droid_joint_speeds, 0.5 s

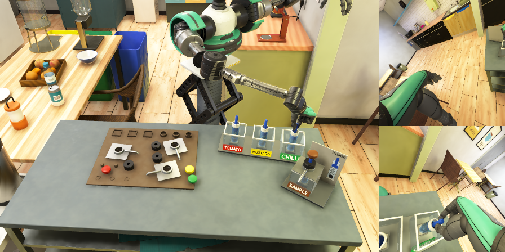R joints 91 23 -97 46 130 -68 -72, 604 -99 155, -1 0 -100, 7 100 0, 2, tips 16 33 124, 16 55 125, 7 45 62, -10 43 56, -22 42 51. L joints 112 86 -63 108 92 -100 22, 380 399 465, 0 0 -100, -100 0 0, 96, tips 15 12 123, 21 -106 124, 4 -106 125, -13 -107 122, -28 -104 102. Torso joints 338. Base. Camera 1083 -1080 985, -59 49 -64, 65 76 -1

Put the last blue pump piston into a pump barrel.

[-0.01, 0.00, 0.00, -0.01, 0.00, 0.00, -0.01, 1.00, 0.000, 0.000, 0.000, 0.000, 0.000, 0.000, 0.000, 0.000, 0.000, 0.000, 0.000, 0.000, 0.000, 0.000, 0.000, 0.00, 0.00, 0.00, 0.00, 0.00, 0.00, 0.00, 0.00, 0.000, 0.000, 0.000, 0.000, 0.000, 0.000, 0.000, 0.000, 0.000, 0.000, 0.000, 0.000, 0.000, 0.000, 0.000, 0.000, 0.000, 0.000, 0.000]
